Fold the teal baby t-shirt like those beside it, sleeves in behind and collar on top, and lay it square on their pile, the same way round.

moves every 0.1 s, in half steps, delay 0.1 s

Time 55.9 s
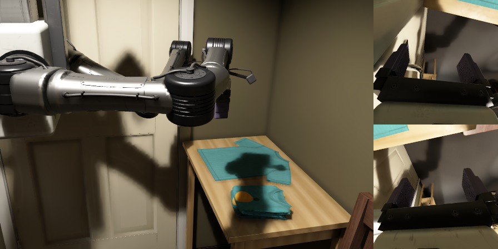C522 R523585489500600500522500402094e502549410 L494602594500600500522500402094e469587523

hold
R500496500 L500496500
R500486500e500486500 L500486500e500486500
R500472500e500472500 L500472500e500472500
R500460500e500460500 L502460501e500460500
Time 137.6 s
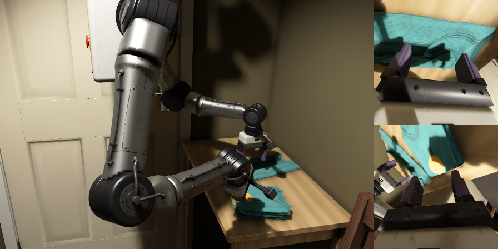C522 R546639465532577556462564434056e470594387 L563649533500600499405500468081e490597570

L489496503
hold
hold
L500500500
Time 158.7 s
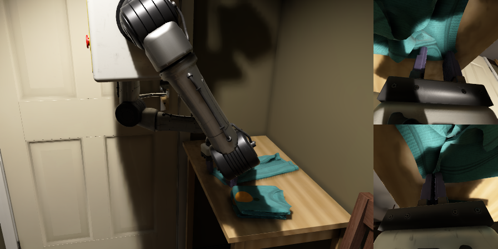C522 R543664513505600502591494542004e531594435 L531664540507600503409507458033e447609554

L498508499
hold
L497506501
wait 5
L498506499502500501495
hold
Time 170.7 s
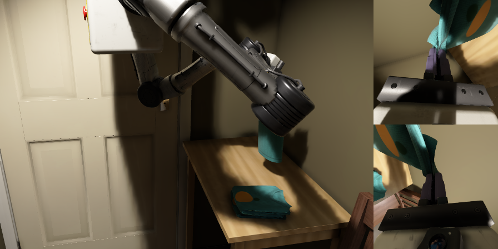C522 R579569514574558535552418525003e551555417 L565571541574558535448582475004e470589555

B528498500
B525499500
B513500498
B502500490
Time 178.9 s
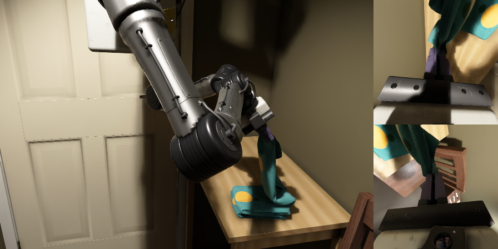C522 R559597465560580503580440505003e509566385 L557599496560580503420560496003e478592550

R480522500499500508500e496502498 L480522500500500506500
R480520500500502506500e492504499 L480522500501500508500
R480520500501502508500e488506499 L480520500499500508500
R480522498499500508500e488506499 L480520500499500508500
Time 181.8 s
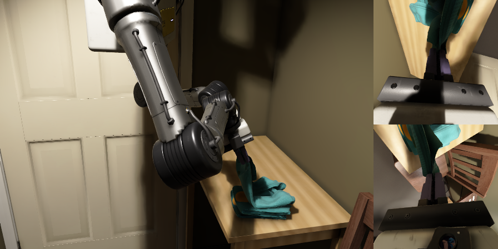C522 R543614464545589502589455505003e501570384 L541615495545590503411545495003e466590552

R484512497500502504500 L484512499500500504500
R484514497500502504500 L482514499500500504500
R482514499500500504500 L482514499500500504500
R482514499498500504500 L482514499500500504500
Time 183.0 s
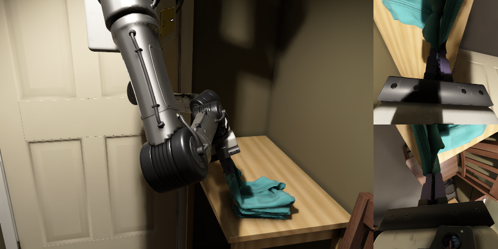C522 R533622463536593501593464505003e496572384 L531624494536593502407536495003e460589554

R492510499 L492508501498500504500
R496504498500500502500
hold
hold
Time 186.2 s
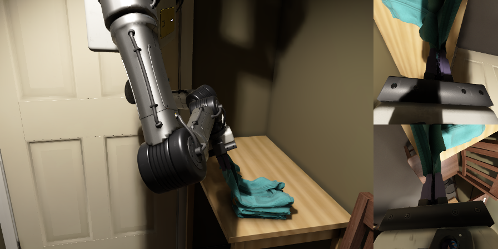C522 R531618463537593502593463505003e495571383 L529620494536593502407536495003e458588554

R524474500499500490500e518494499 L526474502501500490500
R526472502501502490500e518492499 L526474500501500490500
R528472502501500490500e516494501 L528472500501500490500
R530470502501500490500e516494501 L528470502501500490500
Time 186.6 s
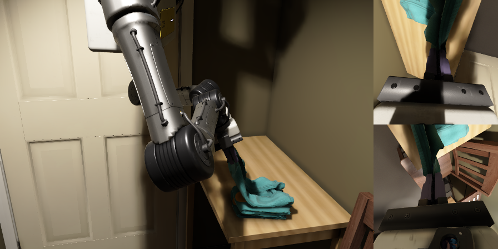C522 R536612464543590502590457505003e498570383 L535614495543590503410543495003e461589553

R530468502501500488500 L530470502499500488500
R532466501501500488500 L532468501501500488500
R534466501499500488500 L534466503501500488500
R538464501499500486500 L536464503501500488500
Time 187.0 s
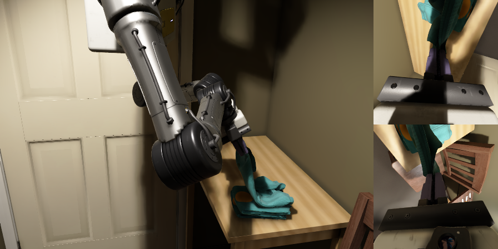C522 R543605464551586503586449505003e501569383 L541607495551586503414551495003e465590553

R538462503501500486500 L540462503501500486500
R542458503501500486500 L542460501501500486500
R544458502501500486500 L544458502501500486500
R544458502501500486500 L544458504501500486500
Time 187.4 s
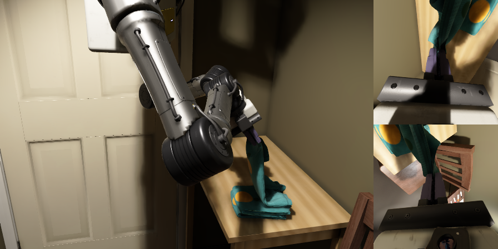C522 R552597465559581503580441505003e506567384 L550599495559581503419559495003e472591551

R542458501501500486500 L544460502501500486500
R544458500501500486500 L544460502501500486500
R544462502501500488500 L542462503501500486500
R542464503501500488500 L542464503501500488500
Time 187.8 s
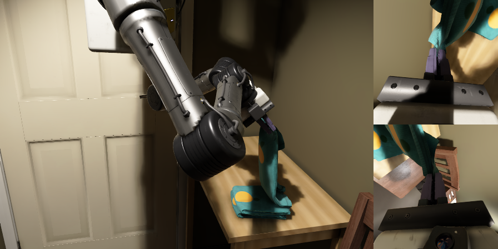C522 R561588465567574504574433504003e511564384 L560590496567574504426567496003e480592550

R540466503501500488500 L540466503501500490500
R538470501499500490500e524484504 L538470501499500490500
R534476501499502492500e522484504 L534474503499500492500
R532478501502500494500 L532478501501500492500
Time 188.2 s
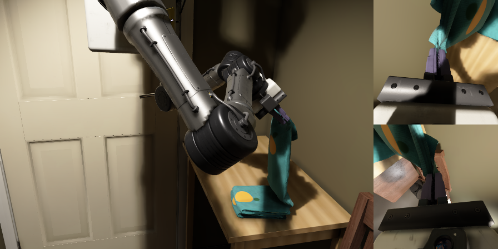C522 R570581466572569504569428504003e516561385 L568583497572569504431572496003e487592548

R532478501502500494500 L532480501502500494500
R530480502500500494500 L530480502500500494500
R528482502500500494500 L528482502500500494500
R526484500500500494500 L526484502
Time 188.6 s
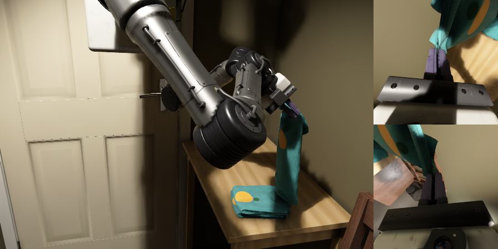C522 R577577466575566504566425504003e520559386 L575579497575566504434575496003e493591547

R524484500 L524486502502500496500
R522486500500500496500 L522486502502500496500
R520488500502500496500 L520488502500500496500
R520490500 L520490500500500496500
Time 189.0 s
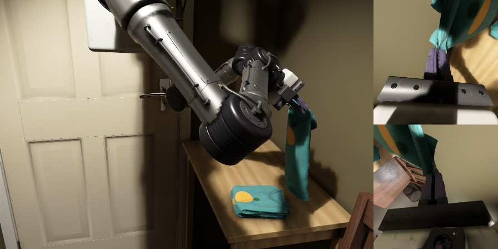C522 R582574466577564504564423504003e522557387 L580576497577564504436577497003e498590547

R520490500500500498500 L518492501
R518492501 L516492501
R514494501500500498500 L514494501500500498500
R510496501 L512494501
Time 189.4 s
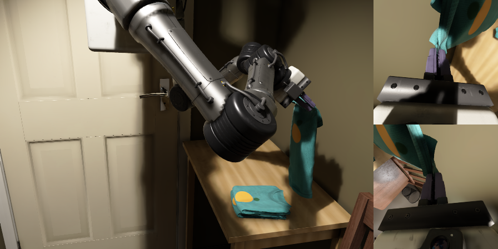C522 R586572466578563504563422504003e524556388 L584574497578563504438578496003e501589546

R506498502 L508496501
R504498500
hold
hold
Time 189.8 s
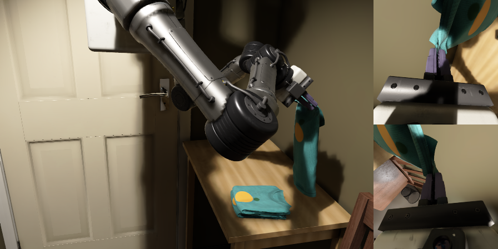C522 R587571467578562504562422504003e525556388 L585573498578562504438578496003e503589546

hold
hold
hold
hold
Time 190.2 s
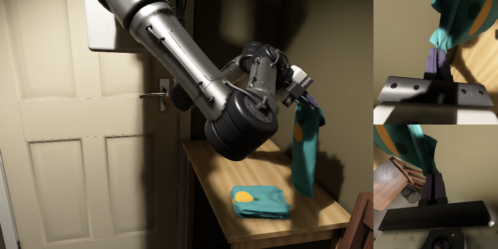C522 R587571466578562504562422504003e525556388 L585573498578562504438578496003e503589546

hold
hold
hold
hold
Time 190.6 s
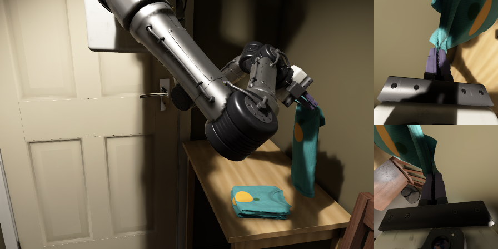C522 R587571466578562504562422504003e525556388 L585573498578562504438578496003e503589546

hold
hold
hold
hold
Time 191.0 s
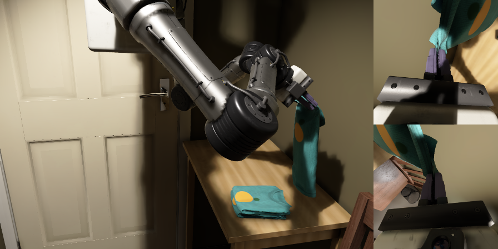C522 R587571466578562504562422504003e525556388 L585573498578562504438578496003e502589546

hold
hold
hold
hold
hold
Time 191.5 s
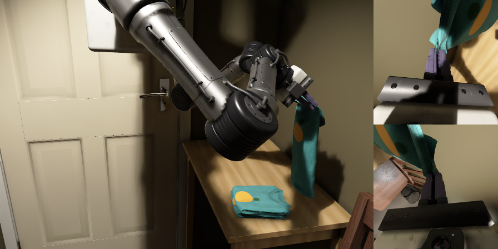C522 R587571466578562504562422504003e525556388 L585573498578562504438578496003e503589546

hold
hold
hold
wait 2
R500504500 L500504500
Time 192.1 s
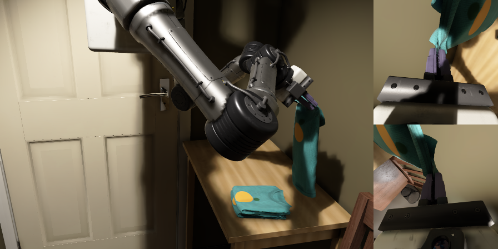C522 R587571466578562504562422504003e525556388 L585573498578562504438578496003e503589546

R498508500 L500508500
R498512500 L498512500500502502500
R498512498 L496512500
R496512498 L496512500500500502500
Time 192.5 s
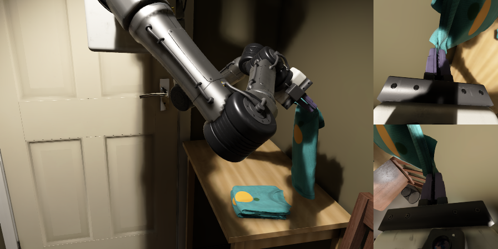C522 R587573466578562504562422504003e524556388 L585575498578563504437578497003e502589546

R494512498500500502500 L494512498
R494514498 L494512498500500502500
R492512499500500502500 L492514499500500502500
R490512499500500504500 L490514499500500502500
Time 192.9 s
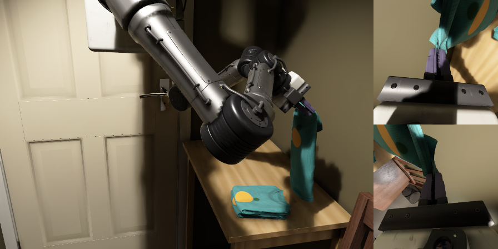C522 R585576466577563504563423504003e523557388 L584578497577564504436577497003e500590547

R490512499 L490512499500500504500
R490512499500500504500 L490510499500500504500
R486512499 L486512499500500504500
R482512497500500504500 L482512499500500504500
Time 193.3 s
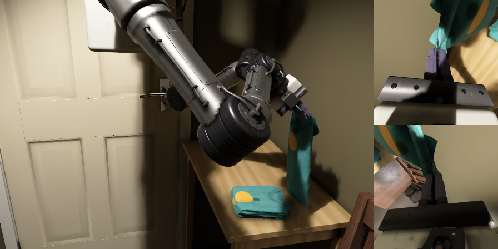C522 R583578466575566504565425504003e522558387 L581580497575566504434575497003e498590547

R478512498498500506500 L478512498500500506500
R476510496498502506500 L476510498498500506500
R474512496500502506500 L474510498498500506500
R472514498500500506500 L472512498500500506500
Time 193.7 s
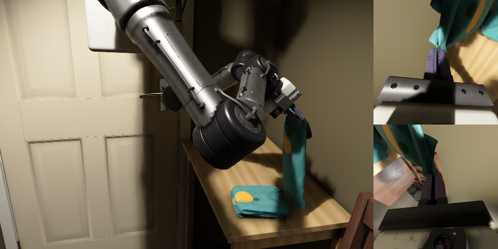C522 R578581465573569504569427503003e520559387 L577583497572569503431572496003e495591547

R474514498498500506500 L472514498500500506500
R474514498498500506500 L472514498500500506500
R472516498500500506500 L472516498500500506500
R470518498500500506500e491504493 L470516498500500506500
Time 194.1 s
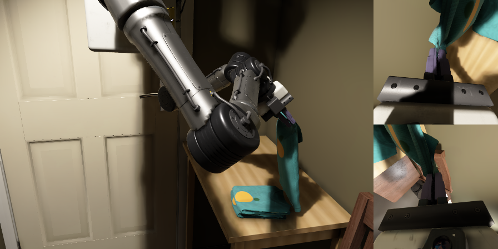C522 R572584465569572504572431504003e517561386 L570586496569572503428569497003e490591547

R470518498498500506500 L470518498501500508500
R470516498498500506500 L470518498499500508500
R468520499501500508500 L468518499498500506500
R468522499501500508500 L466520501500500506500
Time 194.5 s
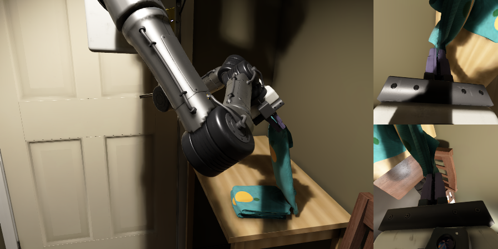C522 R565588465566575504575434504003e515562385 L564590496565576503424565496003e485592548

R468520499499500508500 L468520499501500508500
R470520498498500506500 L470520498501500508500
R470522498498500506500 L470520498499500508500
R468522499501500508500 L468520499499500508500
